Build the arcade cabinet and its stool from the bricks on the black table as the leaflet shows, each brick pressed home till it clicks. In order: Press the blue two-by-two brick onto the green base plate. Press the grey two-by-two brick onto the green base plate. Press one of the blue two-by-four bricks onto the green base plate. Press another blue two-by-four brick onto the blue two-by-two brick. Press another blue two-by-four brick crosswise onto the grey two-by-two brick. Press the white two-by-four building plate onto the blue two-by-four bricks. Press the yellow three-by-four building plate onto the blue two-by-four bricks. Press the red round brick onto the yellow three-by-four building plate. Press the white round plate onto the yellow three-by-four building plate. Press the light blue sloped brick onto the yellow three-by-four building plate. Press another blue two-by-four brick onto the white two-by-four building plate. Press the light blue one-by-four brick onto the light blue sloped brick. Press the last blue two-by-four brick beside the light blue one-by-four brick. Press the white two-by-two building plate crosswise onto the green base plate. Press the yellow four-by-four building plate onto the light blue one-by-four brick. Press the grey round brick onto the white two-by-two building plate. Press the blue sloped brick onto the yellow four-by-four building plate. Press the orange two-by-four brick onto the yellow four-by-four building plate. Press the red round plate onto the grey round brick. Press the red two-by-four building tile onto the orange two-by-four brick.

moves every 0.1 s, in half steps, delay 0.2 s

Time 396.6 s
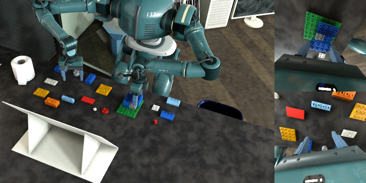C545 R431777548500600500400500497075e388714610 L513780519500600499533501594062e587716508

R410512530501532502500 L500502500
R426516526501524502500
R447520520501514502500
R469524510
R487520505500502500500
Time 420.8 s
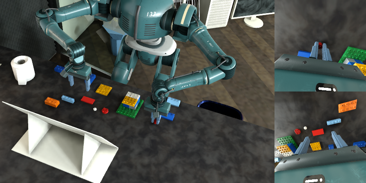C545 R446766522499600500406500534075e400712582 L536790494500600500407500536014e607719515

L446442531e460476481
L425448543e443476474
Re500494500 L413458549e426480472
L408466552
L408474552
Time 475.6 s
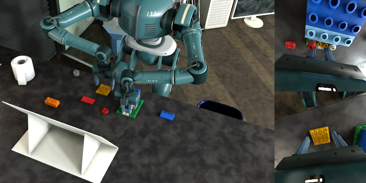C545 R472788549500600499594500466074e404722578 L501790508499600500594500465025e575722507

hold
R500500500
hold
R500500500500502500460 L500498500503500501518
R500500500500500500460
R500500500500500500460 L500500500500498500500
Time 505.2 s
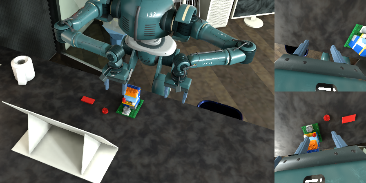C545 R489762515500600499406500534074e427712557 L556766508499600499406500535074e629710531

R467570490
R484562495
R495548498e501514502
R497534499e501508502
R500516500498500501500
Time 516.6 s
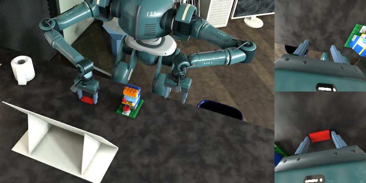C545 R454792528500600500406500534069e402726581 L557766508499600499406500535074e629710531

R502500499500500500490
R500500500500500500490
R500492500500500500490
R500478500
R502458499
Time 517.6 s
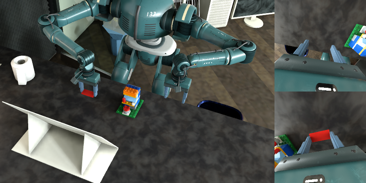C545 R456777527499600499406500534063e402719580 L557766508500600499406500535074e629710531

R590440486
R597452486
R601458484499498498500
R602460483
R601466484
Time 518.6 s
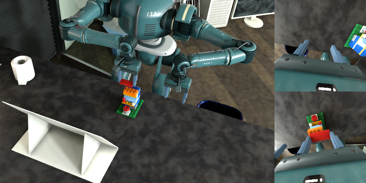C545 R501754521499600499406499533063e434706554 L557766508500600499406500535074e629710531

R502526499
R498512501
hold
R500500500
hold
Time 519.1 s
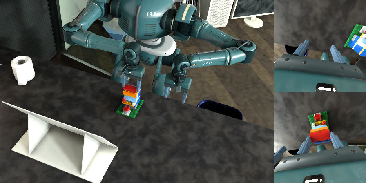C545 R506762521500600499406500533063e438710552 L556766508499600499406500535074e629710531

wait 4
R500504500
R502506499
R502506499
R500504500
hold
R500502500
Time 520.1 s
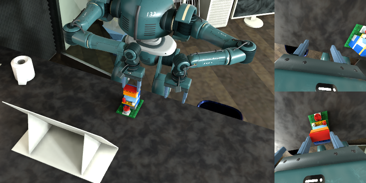C545 R506762520500600499406500533063e438711552 L557766508499600499406500535074e629710531

R500504500
R500506500
R500512500
R500518500
R500526500
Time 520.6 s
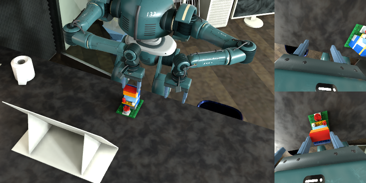C545 R506763520500600499406500533063e438711552 L557766508499600499406500535074e629710531

R500530500503500501500
R500526500
hold
R500516500
R500506500
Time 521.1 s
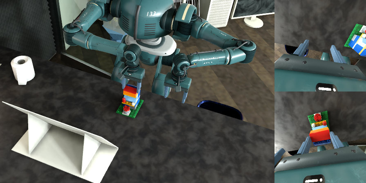C545 R506764520500600499406500533063e438712552 L556766508499600499406500535074e629710531

R500504500
hold
L500500500
hold
R500504500500500500540
R500502500500500500540
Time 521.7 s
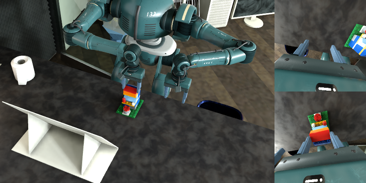C545 R506764520500600499406500533063e438711552 L557766508499600499406500535074e629710531

R500502500501500502540
R500498500501500502537
R498496501
R495486498
R488472495
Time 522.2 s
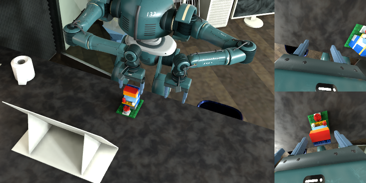C545 R507764520499600499406499533096e438711552 L557766508499600499406500535074e629710531

R473460487
R456452481
R437446475
R428446471
R430454472
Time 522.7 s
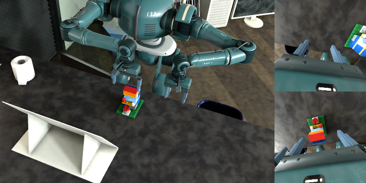C545 R501756518499600499406499533110e435707553 L557766508499600499406500535074e629710531

R441464475
R457476480500500500500
R471488488
R486496494
hold
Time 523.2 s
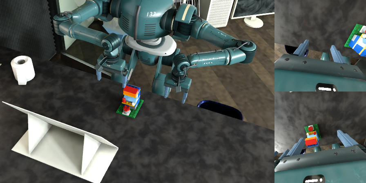C545 R484745510499600499406499533110e427702557 L557766508499600499406500535074e629710531

R500500500
hold
hold
hold
hold
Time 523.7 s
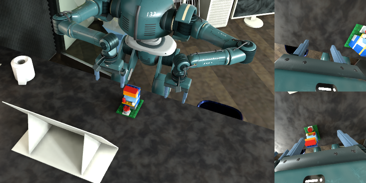C545 R483744510499600499406499533110e426702558 L557766508499600499406500535074e629710531

hold
hold
hold
hold
hold
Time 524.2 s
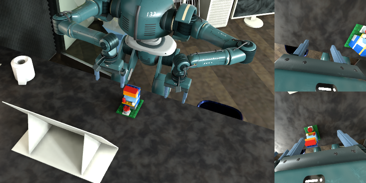C545 R483745510499600499406499533110e426702558 L557766508499600499406500535074e629710531

done
